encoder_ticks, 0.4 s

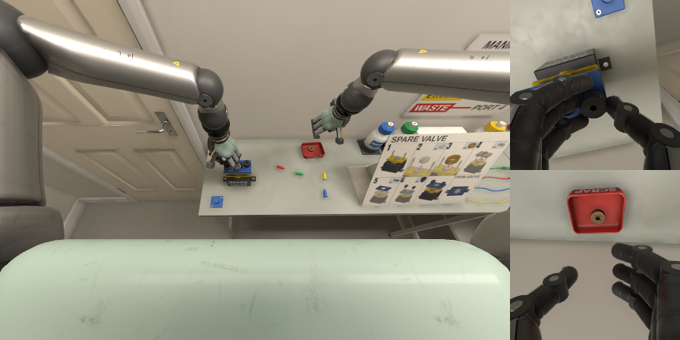R joints 107 49 -118 107 -62 -12 50, 597 -275 169, 36 -3 -93, -9 99 -7, 35, tips 0 -27 145, 23 25 146, 0 26 147, -23 25 146. L joints 107 24 -119 113 -65 6 66, 462 109 138, 0 1 -100, 34 94 1, 22, tips 0 19 145, 23 -12 145, 0 -21 147, -23 -13 145. Torso joints 870. Base. Head 0 60. Camera 122 0 679, 50 0 -87, 0 -100 0
3267,2600,706,3268,1340,1908,2622,35,0,-27,145,23,25,146,0,26,147,-23,25,146,3270,2325,694,3333,1312,2122,2798,22,0,19,145,23,-12,145,0,-21,147,-23,-13,145,870,0,0,2048,2048,2732

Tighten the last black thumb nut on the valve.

3266,2602,706,3269,1341,1907,2622,35,0,-27,145,23,25,146,0,26,147,-23,25,146,3313,2298,636,3341,1373,2138,2240,7,0,6,140,23,-10,144,0,-9,144,-23,-11,144,871,0,0,2048,2047,2730
